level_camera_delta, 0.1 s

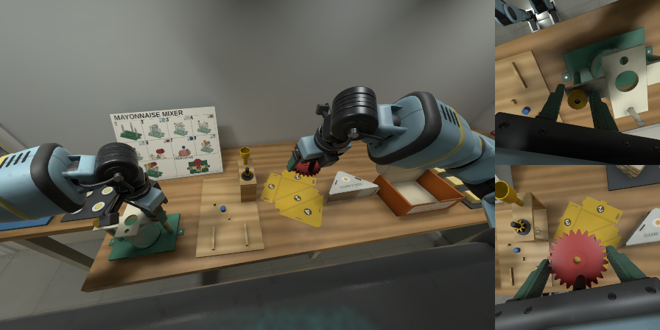R 170 333 348, -8 93 36, 97 -1 25, 89. L -269 444 245, -1 100 0, -93 -1 38, 41. Base. Head -8 44. Camera 581, 0 70 72, 100 0 0

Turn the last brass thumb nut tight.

R500500500500500500489 L501500499500447500500 B500500500 E500500
